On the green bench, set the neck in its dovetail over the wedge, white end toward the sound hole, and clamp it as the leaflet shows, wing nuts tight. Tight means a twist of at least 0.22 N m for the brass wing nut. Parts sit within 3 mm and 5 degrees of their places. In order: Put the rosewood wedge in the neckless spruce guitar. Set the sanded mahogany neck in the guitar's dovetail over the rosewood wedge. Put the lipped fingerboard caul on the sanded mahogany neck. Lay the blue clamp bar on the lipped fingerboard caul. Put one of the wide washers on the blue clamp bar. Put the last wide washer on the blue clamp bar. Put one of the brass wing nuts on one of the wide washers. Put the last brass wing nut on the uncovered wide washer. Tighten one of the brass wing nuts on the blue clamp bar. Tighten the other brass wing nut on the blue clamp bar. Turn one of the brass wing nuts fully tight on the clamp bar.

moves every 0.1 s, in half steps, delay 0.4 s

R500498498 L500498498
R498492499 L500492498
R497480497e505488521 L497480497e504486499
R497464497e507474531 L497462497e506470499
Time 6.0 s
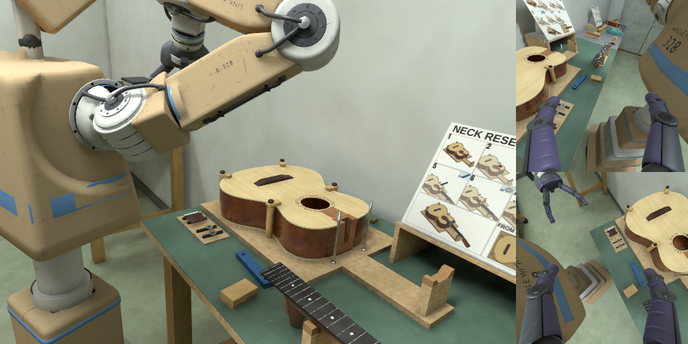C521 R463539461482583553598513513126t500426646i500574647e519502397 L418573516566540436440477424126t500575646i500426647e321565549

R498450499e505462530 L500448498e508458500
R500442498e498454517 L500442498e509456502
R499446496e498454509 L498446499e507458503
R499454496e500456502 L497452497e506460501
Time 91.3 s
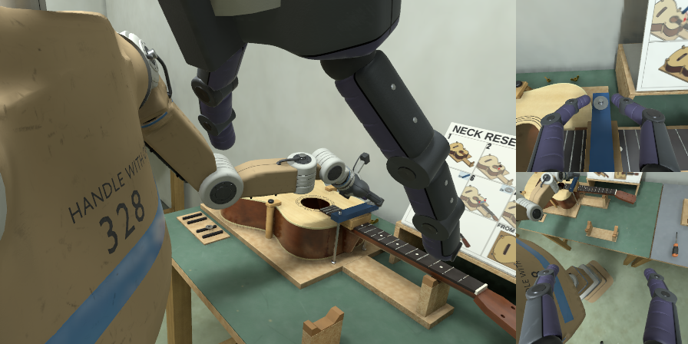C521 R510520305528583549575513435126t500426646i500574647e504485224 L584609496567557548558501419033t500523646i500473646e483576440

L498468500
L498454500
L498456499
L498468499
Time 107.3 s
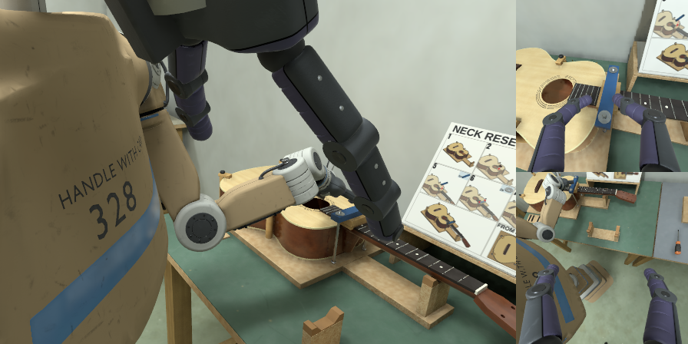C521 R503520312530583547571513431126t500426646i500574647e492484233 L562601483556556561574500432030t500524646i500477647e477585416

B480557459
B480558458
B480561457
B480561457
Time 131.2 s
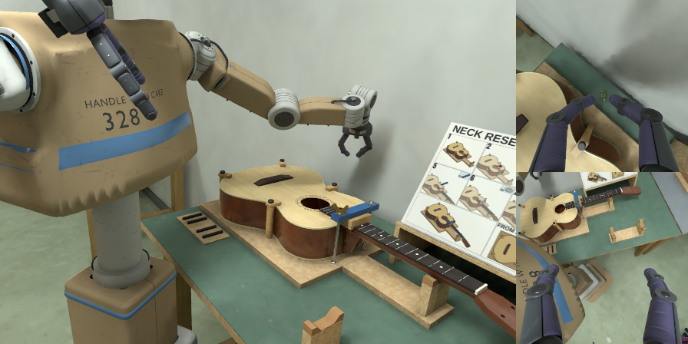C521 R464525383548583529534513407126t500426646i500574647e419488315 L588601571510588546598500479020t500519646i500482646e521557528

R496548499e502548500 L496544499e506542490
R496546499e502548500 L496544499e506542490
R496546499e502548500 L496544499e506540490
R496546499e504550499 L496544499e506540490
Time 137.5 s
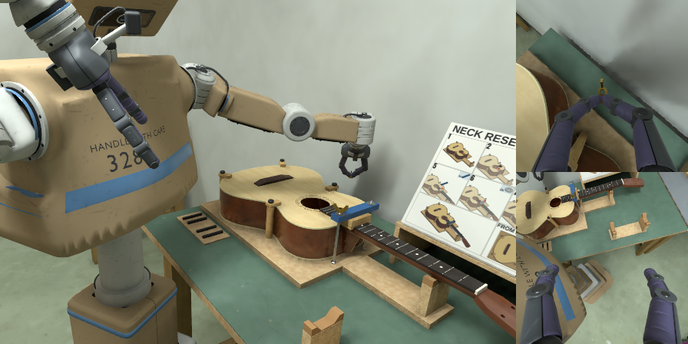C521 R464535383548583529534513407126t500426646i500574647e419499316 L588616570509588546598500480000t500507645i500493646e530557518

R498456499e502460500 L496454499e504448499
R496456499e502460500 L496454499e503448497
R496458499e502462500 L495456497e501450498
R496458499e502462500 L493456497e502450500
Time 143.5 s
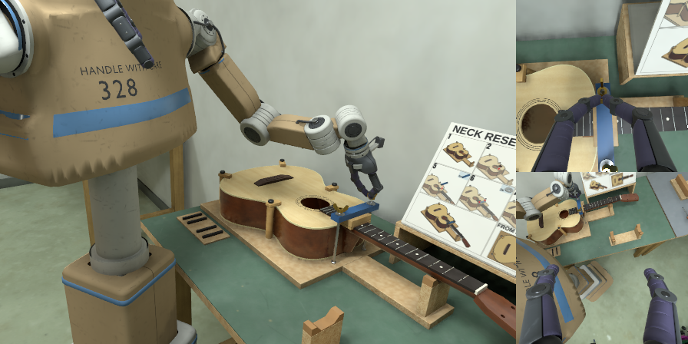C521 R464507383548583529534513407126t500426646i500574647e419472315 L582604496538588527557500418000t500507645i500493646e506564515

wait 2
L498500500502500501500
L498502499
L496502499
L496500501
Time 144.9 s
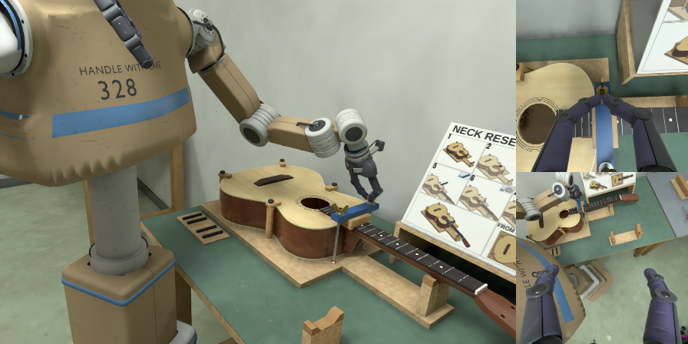C521 R464507382548583529534513407126t500426646i500574647e419472315 L582606495538588529557502418000t500508645i500494646e506564514

Lt500502500i500498500
Lt500504500i500496500
L499500502t500511500i500489500
Lt500524500i500474500
Lt500524500i500474500
Lt500517500i500481500
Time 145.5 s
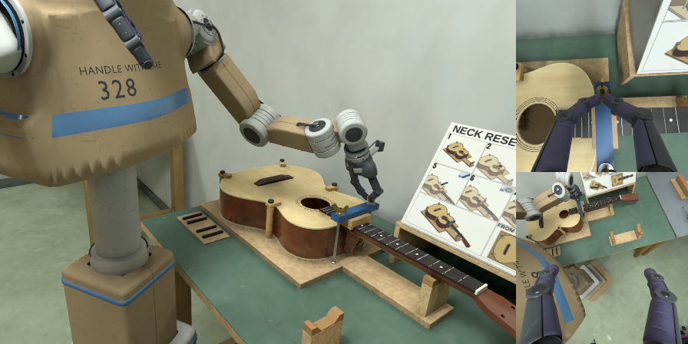C521 R464508382548583529534513407126t500426646i500574647e419472315 L582606495538588529557502418001t500509645i500492646e506564514

hold
hold
L501494504495500505500
L506492507485502516500
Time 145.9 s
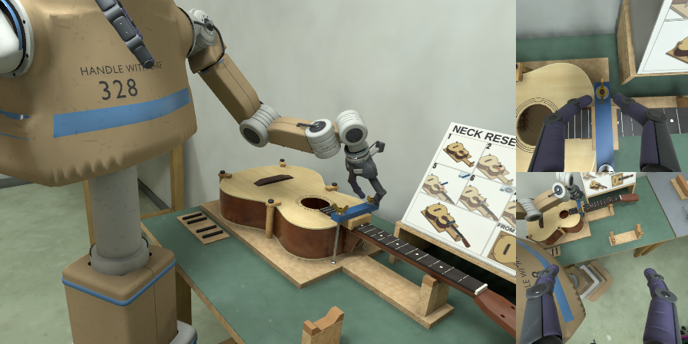C521 R464507383548583529534513407126t500426646i500574647e419472315 L582607495538588528557502418047t500532646i500469646e506564514

L510492510477504524500
L511494512474506529500
L511494512474506529500
L511494512473504527500
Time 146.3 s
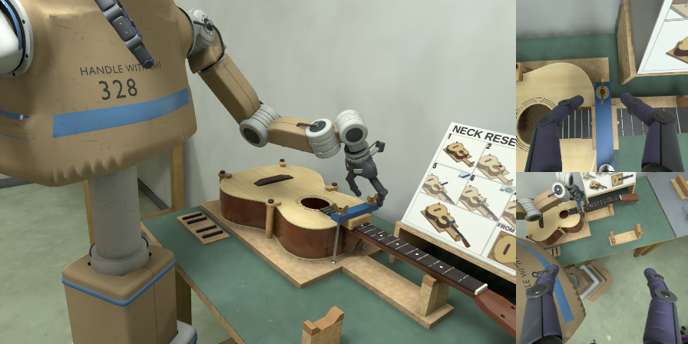C521 R464507383548583529534513407126t500426646i500574647e419472315 L582606496536590526557501418056t500536646i500464646e506564512

L506494507478502521500
L500494502
hold
hold
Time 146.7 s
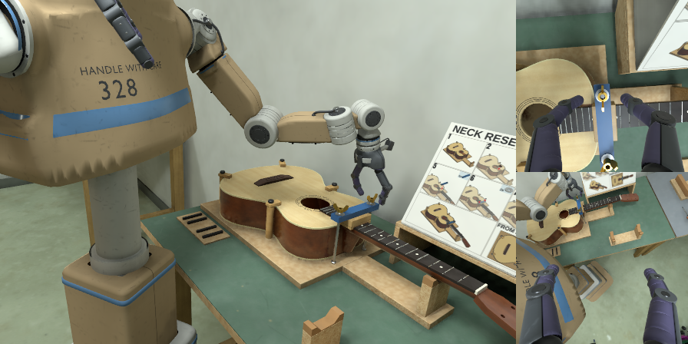C521 R464507383548583529534513407126t500426646i500574647e419472315 L584606497517598507554497416056t500536646i500464646e511560503

hold
L498498500502510500500t500488500i500512500
L498498500502526500500
L498498500506558499500t500488500i500512500
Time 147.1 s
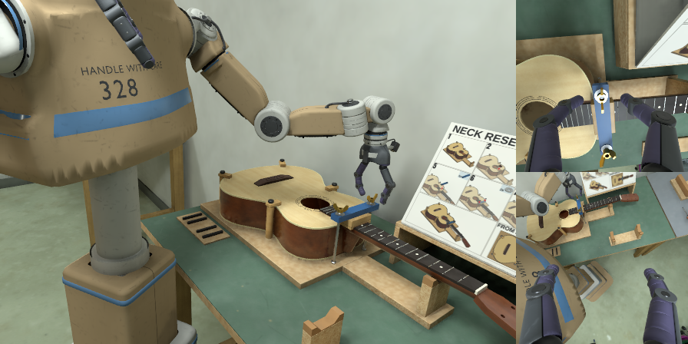C521 R464507383548583529534513407126t500426646i500574647e419472315 L585605498510600500554494416056t500536646i500464646e513558502

L496496501508590498500t500489500i500512500
L496496501510606500500t500497499i500505499
L496496501512612499500t500488496i500518494
L498498500512610499500t500498500i500504499
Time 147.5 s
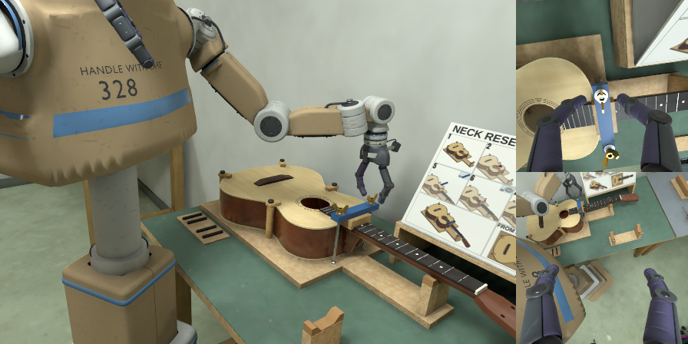C521 R464507383548583529534513407126t500426646i500574647e419472315 L585605497510599500542495409037t500526646i500473646e513558502

L499498502510610500500t500488497i500516495
L499498502510608500500t500484494i500521490
L498498500510610500500t500485494i500520491
L498498500510610500500t500490496i500513495
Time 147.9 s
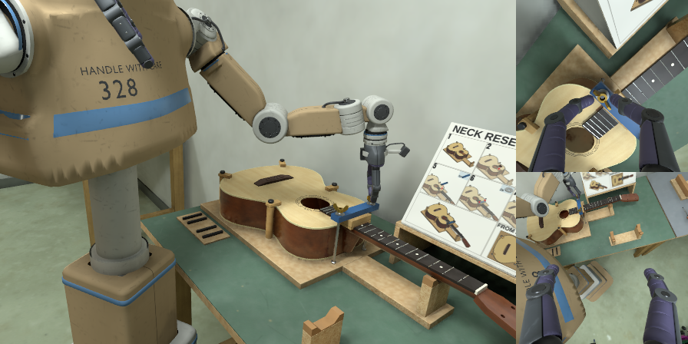C521 R464507383548583529534513407126t500426646i500574647e419472315 L585605497510599500469504405014t500516644i500486644e512559503

L497498503510608500500t500509504i500486506
L497498505510608500500
L499498504510612500500i500486506e518482506
L500500502510610500500t500505502i500485506
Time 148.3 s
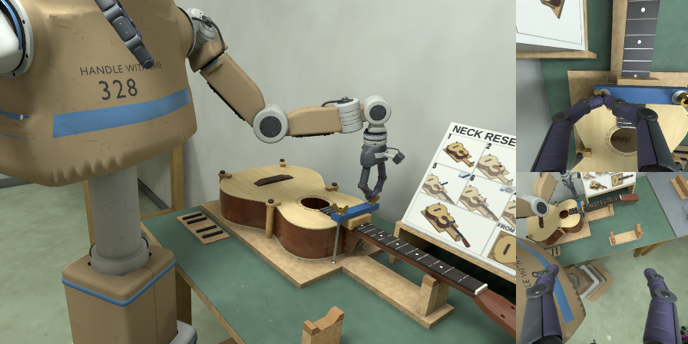C521 R464507383548583529534513407126t500426646i500574647e419472315 L585605497510599500411509456000t500509642i500497640e512559503

L502500500510610500500i500484506
L502500500510610500500i500481507
L500500498510608500500t500501500i500479507
L497500497512608499500i500480506
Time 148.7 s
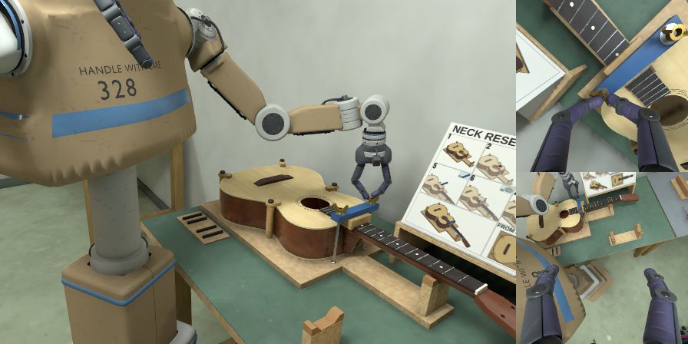C521 R464507383548583529534513407126t500426646i500574647e419472315 L584605498511599500406510533006t500517646i500494642e514557503

L498498500512610499500i500496501e526466523
L499496502512610499500t500498499i500506498
L497496503510610500500i500509497
L496496501510610500500t500497499i500507498e518474514
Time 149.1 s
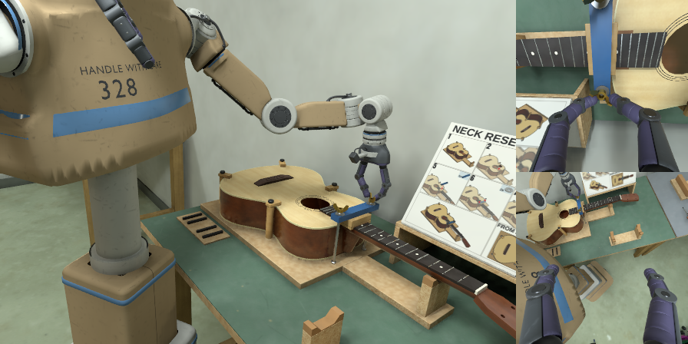C521 R465508383548583529534513407126t500426646i500574647e419472315 L585606498511599499457506590025t500520647i500478649e517553505

L498494500511610502500i500504499e507488504
L498494500512608499500t500497499e504494499
L496494501512610499500i500503499e502496501
L494496501512610499500t500497499i500503499e502496501
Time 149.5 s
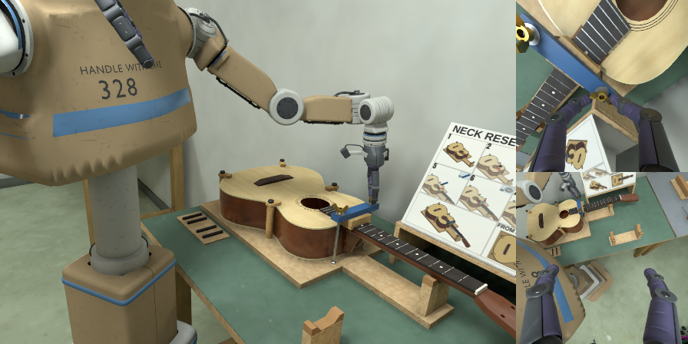C521 R464507383548583529534513407126t500426646i500574647e419472315 L585606498511599499535497594023t500519646i500480647e522547510

L496496501510610500500e502496501
L496496501512610499500i500503499e502498501
L496496501510594498500t500498500i500504499e500500500
L496496501502522500500
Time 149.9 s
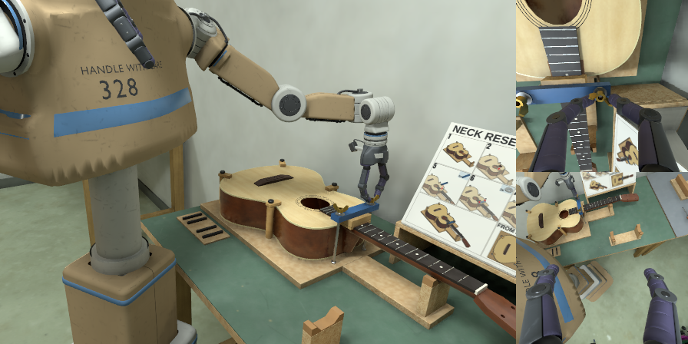C521 R464507383548583529534513407126t500426646i500574647e419472315 L585606497510600499591491542020t500518646i500482647e522546510

L497496503494446499500e486520485
L496496501494440499500t500501500
hold
L496496499500494500500
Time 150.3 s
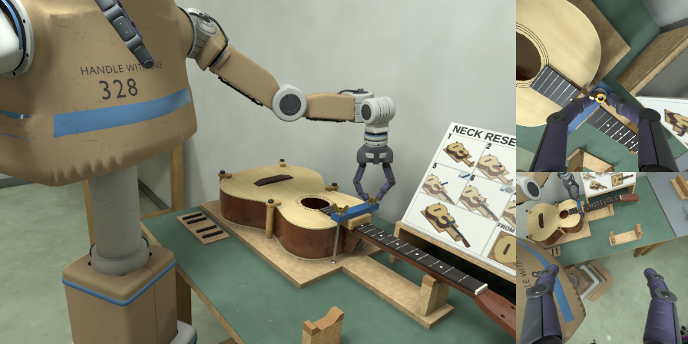C521 R464507383548583529534513407126t500426646i500574647e419472315 L585606497510600499596490474017t500516646i500482647e522547510

hold
L496496501i500501500
L496496501500494500500t500506500i500495500
L496496501496456499500t500517500i500481500
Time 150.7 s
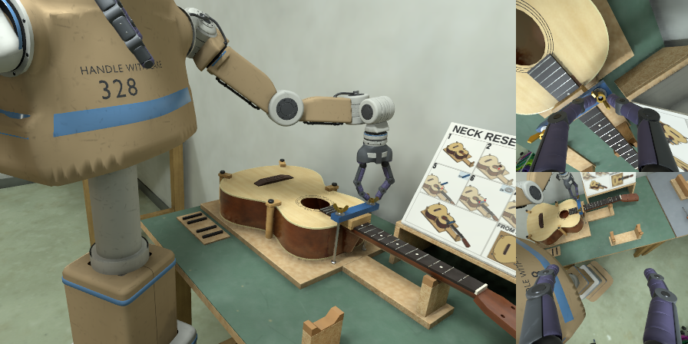C521 R464507383548583529534513407126t500426646i500574647e419472315 L585606498510599499599490505015t500517646i500484646e520550508

L496496501492416500500i500479500
L496496501488394501500i500486500
L496496499488392501500t500504500
L496496501490390500500
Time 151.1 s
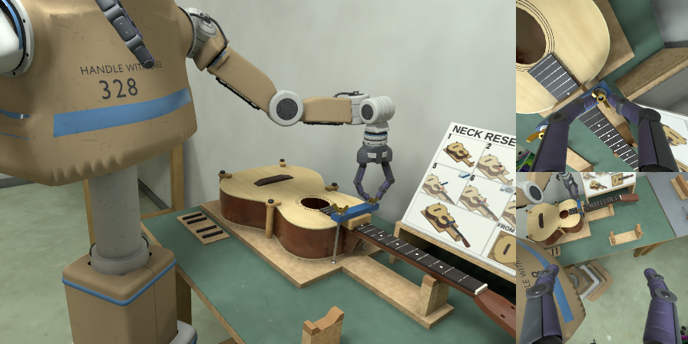C521 R464507383548583529534513407126t500426646i500574647e419472315 L585606498510600499599490510020t500520646i500483646e519550507

L496498501490390500500
L496498501490390500500
L496498501490388500500
L498496500490390500500
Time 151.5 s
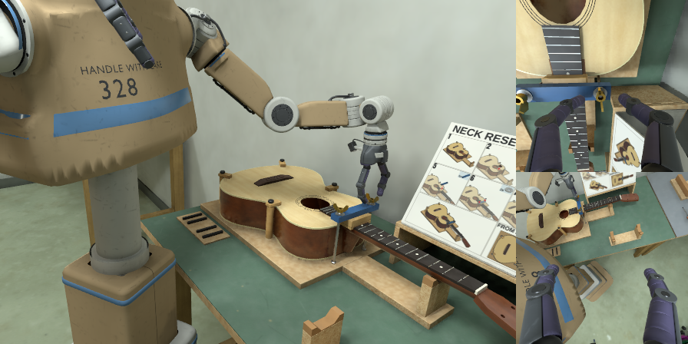C521 R464507383548583529534513407126t500426646i500574647e419472315 L585606498510599498565495576051t500534646i500466646e516555504

L498496500490392500500
L498496500488390501500
L498498500487390499500
L498498500489390498500
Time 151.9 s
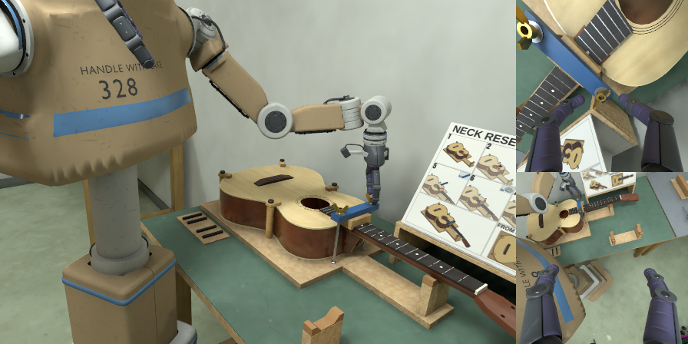C521 R464507383548583529534513407126t500426646i500574647e419472315 L585606498510599499491502600051t500534646i500466646e513558503

L496498501490390500500
L496496501488388501500
L496496501488390501500
L498496500490392500500
